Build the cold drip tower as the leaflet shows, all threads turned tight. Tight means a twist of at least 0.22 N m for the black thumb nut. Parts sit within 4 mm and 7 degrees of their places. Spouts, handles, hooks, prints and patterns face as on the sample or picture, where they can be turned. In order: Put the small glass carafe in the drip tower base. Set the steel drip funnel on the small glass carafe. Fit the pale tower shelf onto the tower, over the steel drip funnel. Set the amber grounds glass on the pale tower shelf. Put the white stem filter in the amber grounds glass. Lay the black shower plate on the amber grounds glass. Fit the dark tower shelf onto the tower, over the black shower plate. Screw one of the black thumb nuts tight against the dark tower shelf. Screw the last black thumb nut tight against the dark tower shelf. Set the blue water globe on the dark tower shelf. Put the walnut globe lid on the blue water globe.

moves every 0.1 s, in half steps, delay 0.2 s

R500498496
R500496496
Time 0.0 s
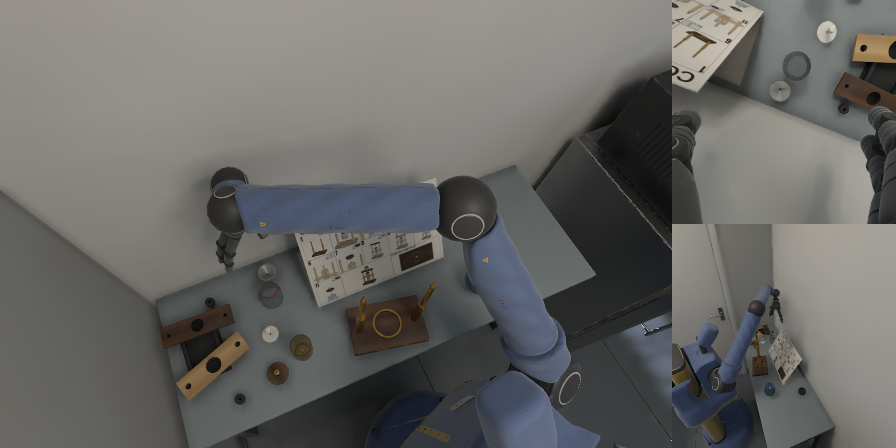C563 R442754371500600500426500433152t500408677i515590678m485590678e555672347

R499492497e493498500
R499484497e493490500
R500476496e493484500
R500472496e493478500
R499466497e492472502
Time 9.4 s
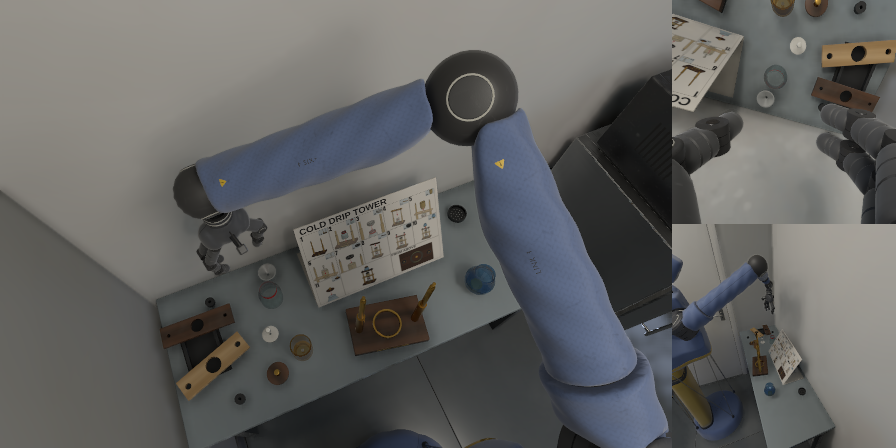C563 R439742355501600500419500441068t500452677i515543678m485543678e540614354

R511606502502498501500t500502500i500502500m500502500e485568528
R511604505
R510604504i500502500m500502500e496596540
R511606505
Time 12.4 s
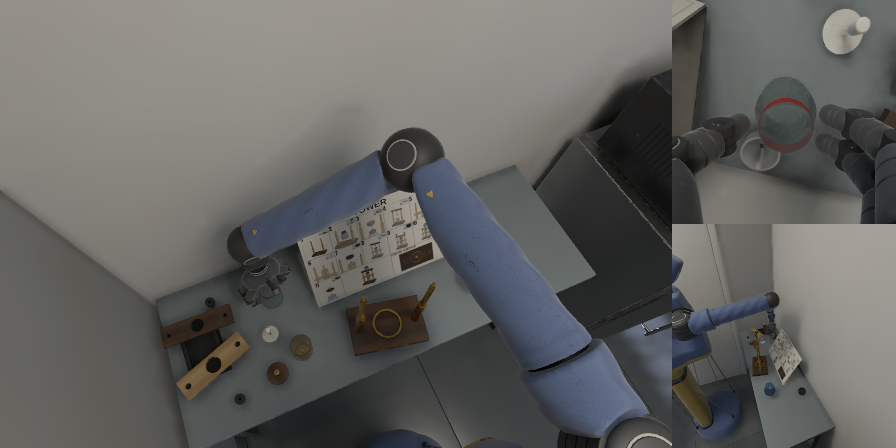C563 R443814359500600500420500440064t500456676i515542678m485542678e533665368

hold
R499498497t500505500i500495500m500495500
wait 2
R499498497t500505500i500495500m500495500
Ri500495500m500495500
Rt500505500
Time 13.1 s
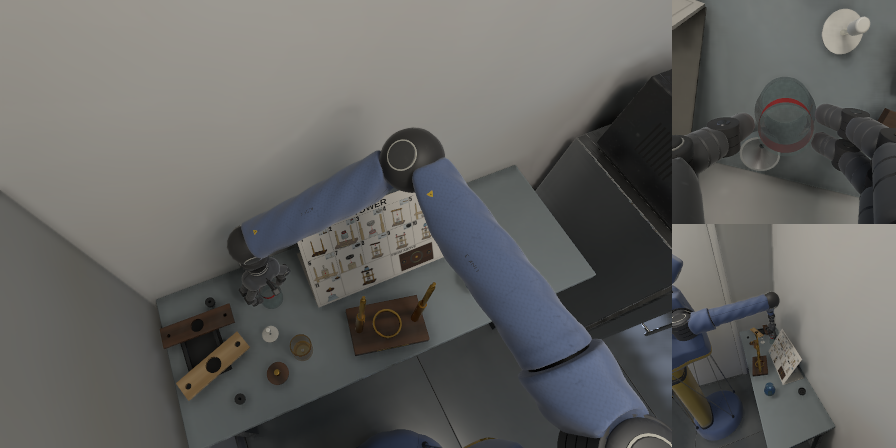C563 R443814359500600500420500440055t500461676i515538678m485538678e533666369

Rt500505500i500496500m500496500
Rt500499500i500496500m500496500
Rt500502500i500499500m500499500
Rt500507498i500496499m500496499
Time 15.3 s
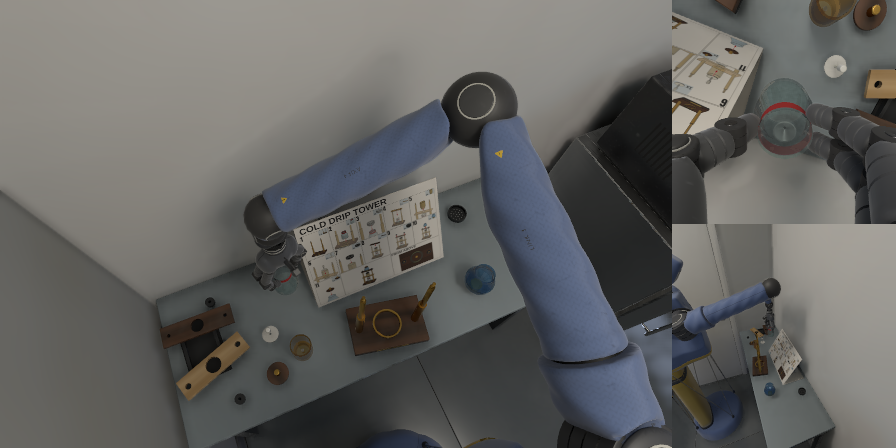C563 R465771356499600501425500434042t500467676i515530677m485533678e560634373

R601454491499490497500e594464508
R601456491499490497500e596470506
R600454492499490497500e604470504
R600452492499490497500e600474500
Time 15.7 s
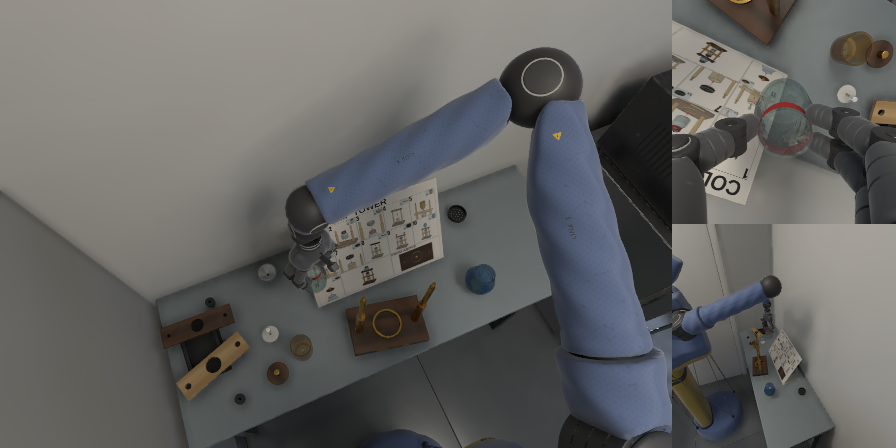C563 R487762354499600500430500429042t500467676i515530677m485533678e581625374

R601454491499490497500e605476496
R598452487498490499500e608476490
R597448481499492497500
R594444475499494497500
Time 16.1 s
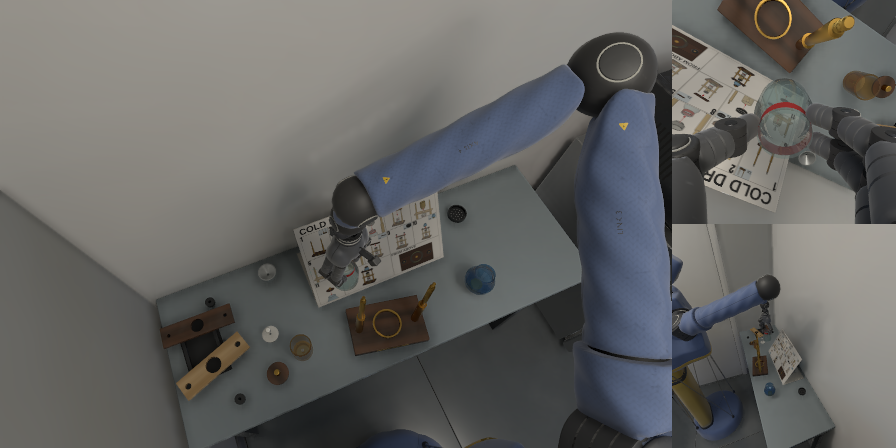C563 R506753353499600500435500424042t500467676i515530677m485533678e598620373

R587444468
R574450462499498497500e583482477
R557462456e562482480
R538486455e536496492
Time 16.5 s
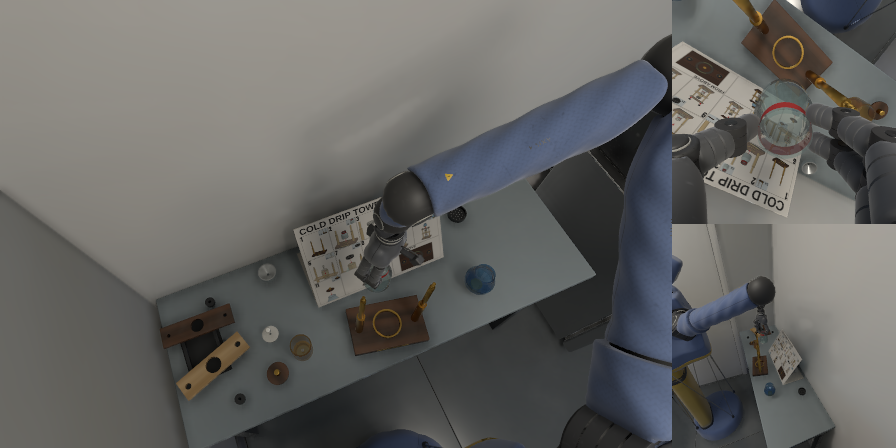C563 R527741347499600500438500422042t500467676i515530677m485533678e626614368

R525512461e515510502
R515546469e496528517
R510574478e485542528
R505594484500500500500e473558535
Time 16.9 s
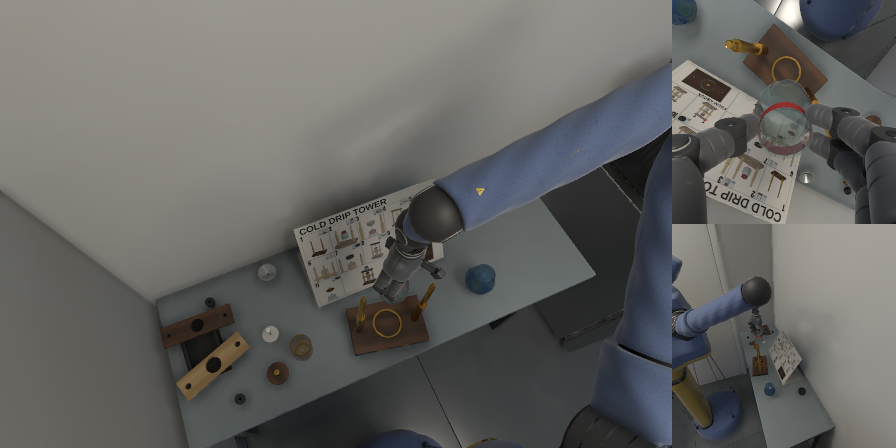C563 R534744339500600500438500422042t500467676i515530677m485533678e628614368

R503604488e471566538
R504606490e469572537
R503608492e470576536
R500606496e470580533
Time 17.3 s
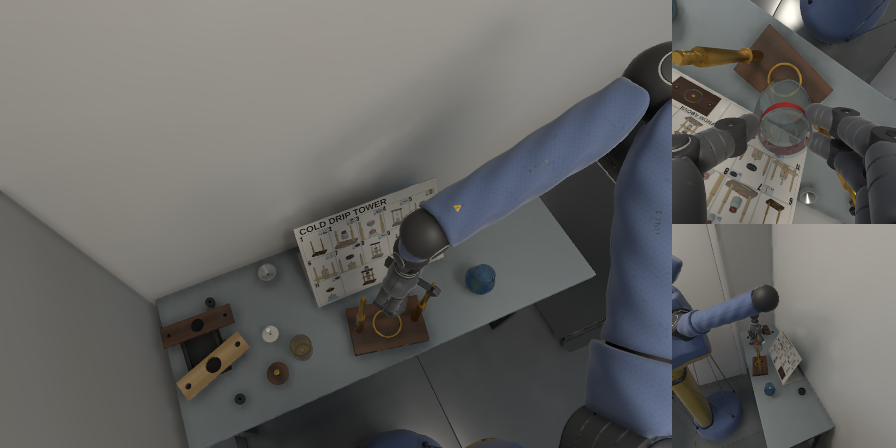C563 R535766337500600500438500422042t500467676i515530677m485533678e620627375

R500606496e473582531
R499604497e476582527
R502600497
R502582497e497586519
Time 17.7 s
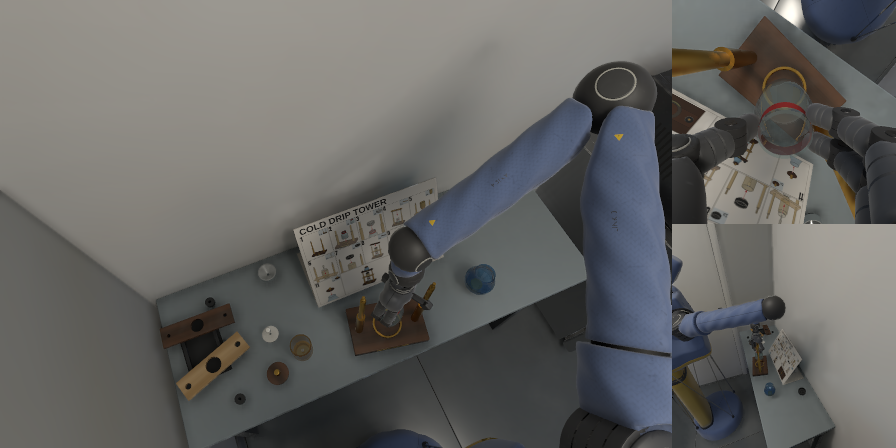C563 R535790337500600500438500422042t500467676i515530677m485533678e611643382

R500556496e516582515
R499528497e521554508
hold
R498496496
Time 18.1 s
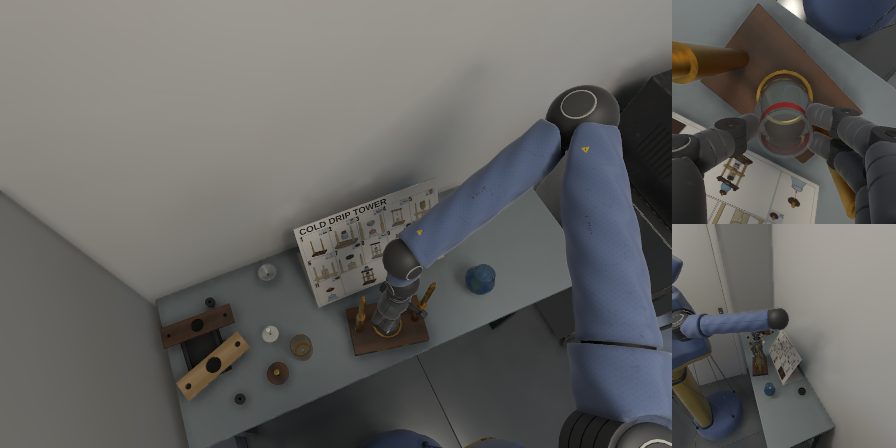C563 R535803337500600500438500421042t500467676i515530677m485533678e610658385

hold
hold
hold
R502498497
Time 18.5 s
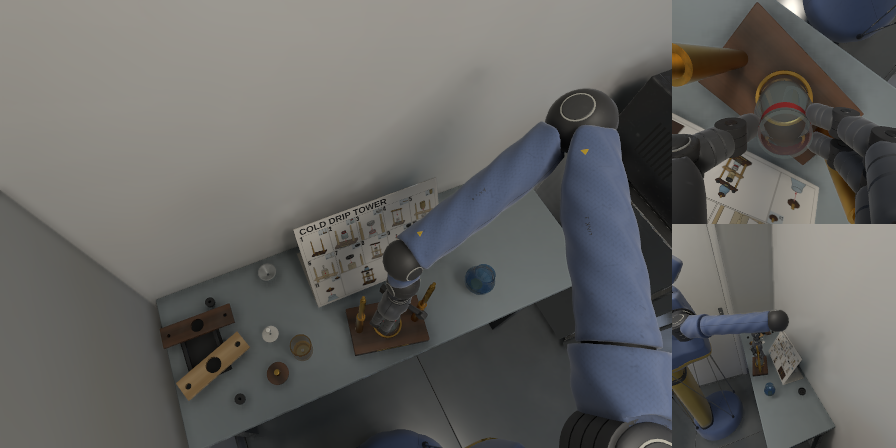C563 R535803337500600500438500421042t500467676i515530677m485533678e610659385

R503502492e515518502
R502504489e517526504
R501504491e515530502
R502504494e518530502
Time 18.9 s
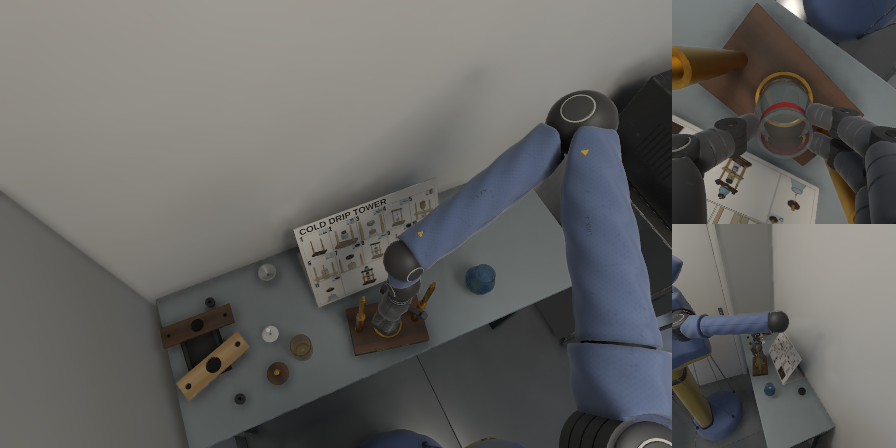C563 R535804336500600500438500422042t500467676i515530677m485533678e611661386

R500506496e516534501
R499506497e516530501
R499504497e521528501
R499506497e519534500
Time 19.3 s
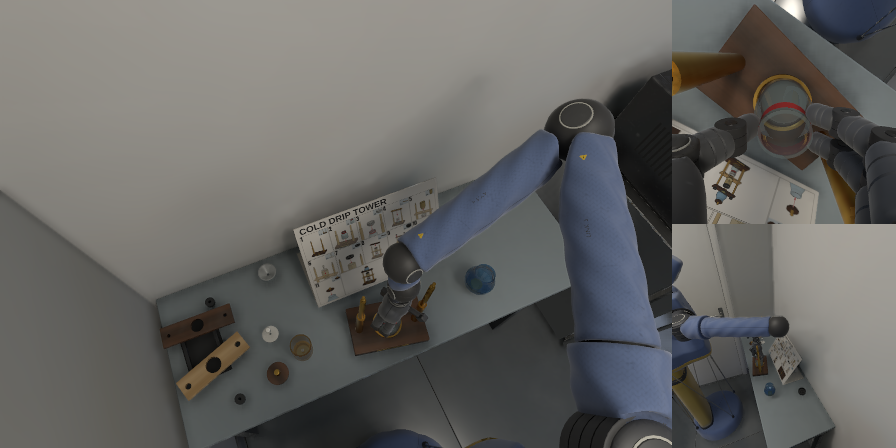C563 R535806336500600500438500421042t500467676i515530677m485533678e613667386

Re519524500
hold
hold
R498496496
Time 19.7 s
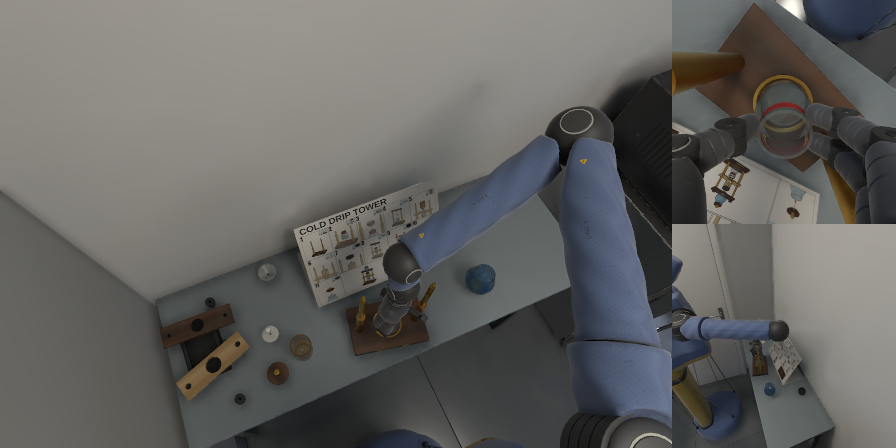C563 R535807336500600500438500421042t500467676i515529677m485533677e615671386

hold
hold
hold
hold
